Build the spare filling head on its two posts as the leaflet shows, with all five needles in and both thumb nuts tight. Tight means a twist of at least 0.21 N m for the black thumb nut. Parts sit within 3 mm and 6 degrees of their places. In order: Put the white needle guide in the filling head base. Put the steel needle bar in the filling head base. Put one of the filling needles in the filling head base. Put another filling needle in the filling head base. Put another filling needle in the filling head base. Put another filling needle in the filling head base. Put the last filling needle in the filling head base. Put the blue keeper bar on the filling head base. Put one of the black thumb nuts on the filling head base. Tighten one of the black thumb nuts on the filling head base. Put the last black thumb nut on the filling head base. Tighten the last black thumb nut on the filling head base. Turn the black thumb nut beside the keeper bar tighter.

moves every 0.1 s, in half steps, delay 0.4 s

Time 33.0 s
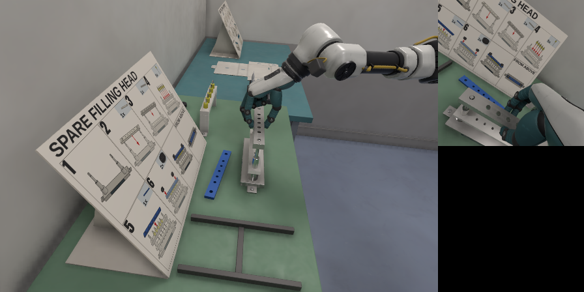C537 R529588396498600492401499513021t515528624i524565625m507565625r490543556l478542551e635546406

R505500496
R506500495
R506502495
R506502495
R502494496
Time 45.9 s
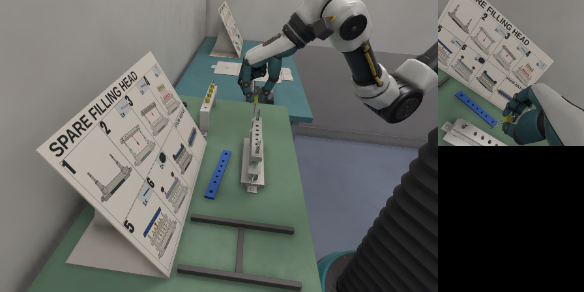C537 R526568386500600500401500513005t515537624i524558625m506557625r490542556l478542551e613570394

hold
hold
hold
R503500500498500504500
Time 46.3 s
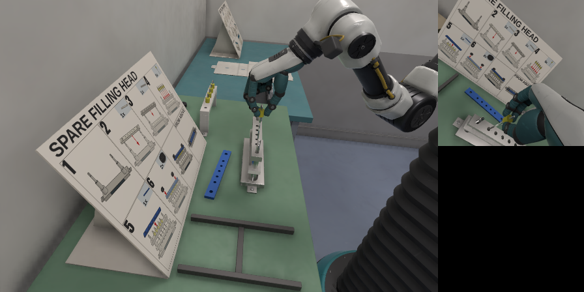C537 R528573384500600500401500513005t515537624i524558625m506557625r490542556l478542551e615571393

R506504501498500507500
R507506502498500507500
R507504502498500507500
R506510501
R504514499
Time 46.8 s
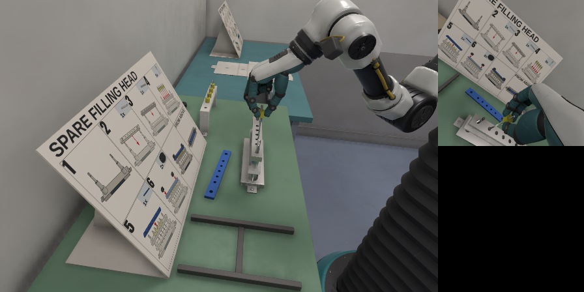C537 R528574384498600499401499513005t515537624i524558625m506557625r490542556l478542551e617572394

R503510497i498493498r500501500
hold
hold
hold
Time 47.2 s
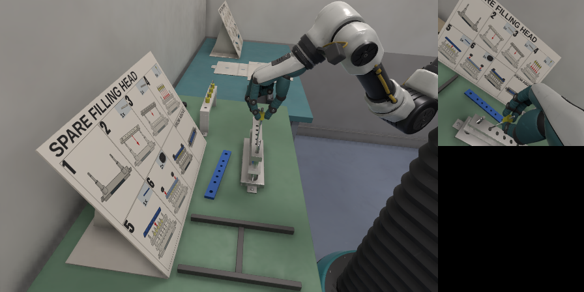C537 R528576384495600498401495513005t515537624i524558625m506557625r490542556l478542551e619574395

R502506499
R502518499
R504530499
R504532499
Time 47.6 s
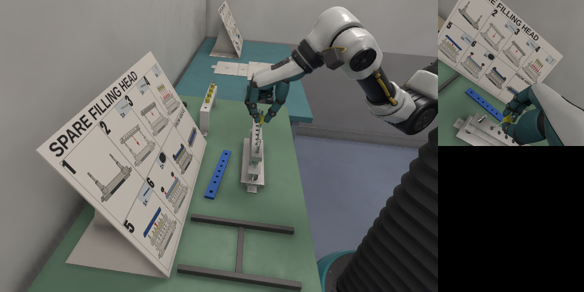C537 R528577384495600498401495513005t514537625i524558625m506557625r490543556l478542551e620574395

R504530499
R502524499498500501500
R502520499
R502516499
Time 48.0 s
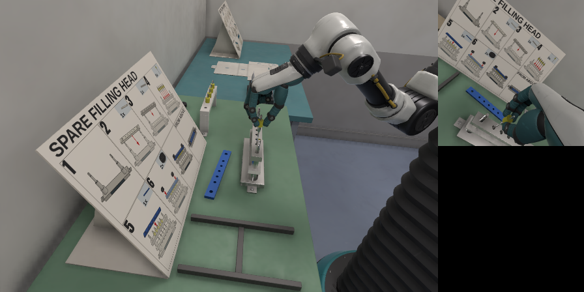C537 R528581384495600498401495513005t514537625i524558625m506557625r490543556l478542551e622575396

R504508499
hold
R502498499
hold
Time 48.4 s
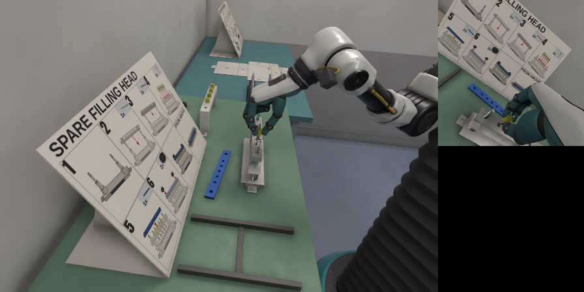C537 R528587384495600498401495513005t514537625i524558625m506557625r490543556l478542551e625576398

hold
R502508499
R504518499
R504524499
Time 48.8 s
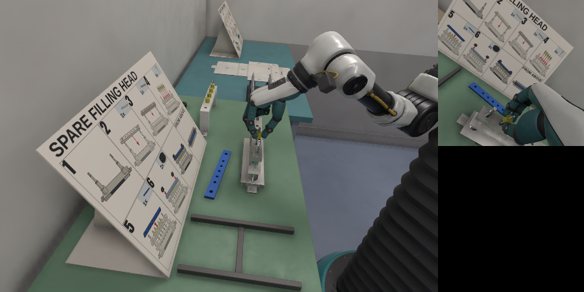C537 R528588384495600498401495513005t514537625i524558625m506557625r490543556l478542551e625577398

R502518499500500500500
R502510499
hold
hold
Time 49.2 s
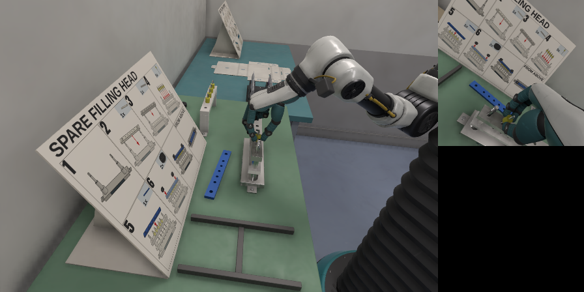C537 R529591384495600498401495513005t514537625i524558625m506557625r490543556l478542551e626577398

Rt500508497i499494498m500497499
R502498499499502498500t500503499i500498499m500499499
Rt500499500i500501500m500501500
R502494499500500500500t500497500i500504500m500503500
R502482499t500495500i500505500m500505500
